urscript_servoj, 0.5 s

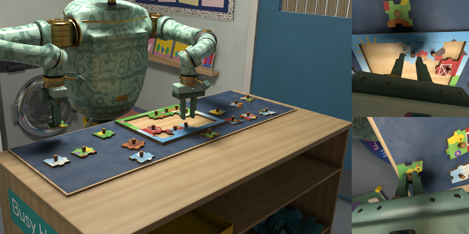R joints 100 94 -96 131 -127 103 -78, 339 -408 84, 0 -1 -100, 99 -13 0, 12. L joints 95 6 -91 71 -128 105 16, 548 1 67, 0 0 -100, -26 -96 0, 28. Torso joints 265. Base. Camera 1514 -1017 560, -67 66 -34, 70 72 3
servoj([1.7408, 1.6456, -1.6740, 2.2880, -2.2158, 1.7934, -1.3541]) # right
rq_move(228) # right
servoj([1.6618, 0.1134, -1.5854, 1.2400, -2.2344, 1.8391, 0.2816]) # left
rq_move(189) # left
set_torso([0.265])
set_base([0.000, 0.000, 0.0000])

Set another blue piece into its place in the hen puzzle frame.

servoj([1.7925, 1.2189, -1.7406, 2.3859, -2.2126, 1.7762, -0.9421]) # right
rq_move(254) # right
servoj([1.7086, 0.3806, -1.5992, 1.3483, -2.1880, 1.8360, 0.0962]) # left
set_base([0.000, 0.000, -0.0002])
